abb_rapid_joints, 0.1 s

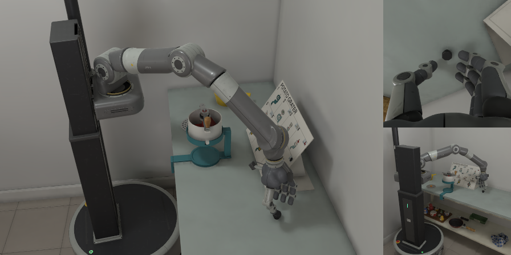R joints 45 66 -7 57 -8 55 -104, 565 -580 77, 11 -14 -98, 79 61 0, 45, tips 0 -36 175, 30 33 178, 0 33 178, -30 33 178. Torso joints 783. Base. Camera 64 -1554 1212, 16 79 -60, 97 -22 -3
MoveAbsJ [45.5,66.2,-6.7,57.0,-7.6,54.9,-103.9], vmax, fine, tool0;
g_MoveTo 45.3;
Set_thumb [0.0,-35.6,175.5];
Set_index [30.3,33.2,177.8];
Set_middle [0.0,33.0,177.7];
Set_ring [-30.3,33.3,177.6];
Set_torso [783.1];
Set_base [0.0,0.0,0.0];

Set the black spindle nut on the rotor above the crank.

MoveAbsJ [45.6,68.1,-6.4,56.2,-7.3,53.4,-103.4], vmax, fine, tool0;
g_MoveTo 45.5;
Set_thumb [0.0,-35.5,175.6];
Set_index [30.3,33.6,177.9];
Set_middle [0.0,33.4,177.8];
Set_ring [-30.3,33.7,177.7];
